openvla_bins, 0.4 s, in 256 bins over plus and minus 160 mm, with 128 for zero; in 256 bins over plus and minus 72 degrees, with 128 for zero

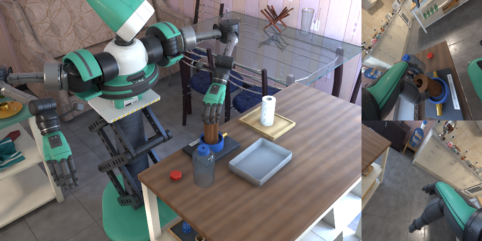R -350 163 1131, 6 82 57, 45 49 -75, 96, tips 15 -12 123, 21 106 124, 4 106 125, -13 107 122, -28 104 102. L 117 -16 1425, 5 82 57, 46 -53 71, 49, tips 15 -18 124, 22 -80 125, 4 -83 125, -13 -76 122, -28 -76 110. Base. Camera 968, -5 -82 -57

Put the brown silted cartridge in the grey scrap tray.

128 128 128 128 128 128 255 128 128 128 128 128 128 128 128 128 128 128 128 128 128 128 125 92 103 128 129 128 91 127 137 133 128 123 130 127 126 130 127 127 128 128 128 128 128 128 128
